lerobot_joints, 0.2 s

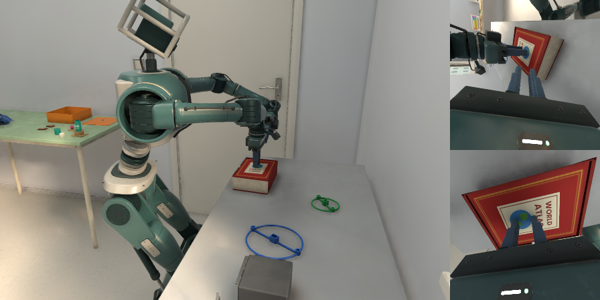R joints 89 -7 -106 76 -87 75 -80, 416 108 79, 0 -1 -100, -32 -95 1, 26. L joints 88 53 -112 70 -22 82 -22, 464 242 144, -28 -82 -50, 17 47 -87, 16. Torso joints 360. Base. Camera 283 -1198 611, 0 94 -34, 100 0 -1
{"right_j1.pos": 89.3, "right_j2.pos": -6.5, "right_j3.pos": -106.0, "right_j4.pos": 75.7, "right_j5.pos": -86.7, "right_j6.pos": 74.7, "right_j7.pos": -79.6, "right_grip.pos": 24, "left_j1.pos": 88.0, "left_j2.pos": 53.4, "left_j3.pos": -112.3, "left_j4.pos": 70.0, "left_j5.pos": -21.6, "left_j6.pos": 81.7, "left_j7.pos": -21.8, "left_grip.pos": 15, "t1.pos": 360.4, "forward.pos": 0.0, "left.pos": 0.0, "turn_left.pos": 0.0}

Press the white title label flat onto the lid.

{"right_j1.pos": 94.6, "right_j2.pos": -2.2, "right_j3.pos": -104.1, "right_j4.pos": 84.0, "right_j5.pos": -83.9, "right_j6.pos": 76.5, "right_j7.pos": -76.5, "right_grip.pos": 41, "left_j1.pos": 88.0, "left_j2.pos": 53.4, "left_j3.pos": -112.3, "left_j4.pos": 70.0, "left_j5.pos": -21.6, "left_j6.pos": 81.6, "left_j7.pos": -21.9, "left_grip.pos": 41, "t1.pos": 361.9, "forward.pos": 0.0, "left.pos": -0.1, "turn_left.pos": 0.0}
